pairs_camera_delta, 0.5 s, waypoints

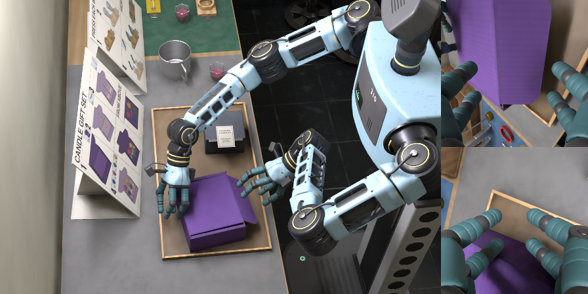R -137 175 1879, -17 96 21, -45 -27 85, 24, tips 19 -20 131, 19 20 131, -19 21 131, -19 -20 131. L 91 126 1892, -68 59 43, 68 28 68, 75, tips 19 46 131, 19 -45 131, -19 -46 131, -19 46 131. Base. Camera 1663, 2 -62 -79

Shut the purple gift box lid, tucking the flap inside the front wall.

R: position x=+9 y=-2 z=+2 rotation rx=+0.0 ry=+0.1 rz=-0.1 middle middle_x=+0 middle_y=-1 middle_z=+0 | L: position x=+11 y=+4 z=+11 rotation rx=-1.8 ry=-4.8 rz=+3.7 grip=+1 thumb thumb_x=+0 thumb_y=+0 thumb_z=+0 index index_x=+0 index_y=+0 index_z=+0 middle middle_x=+0 middle_y=+0 middle_z=+0 ring ring_x=+0 ring_y=+0 ring_z=+0 | base forward=+0 left=+0 turn_left=+0.0
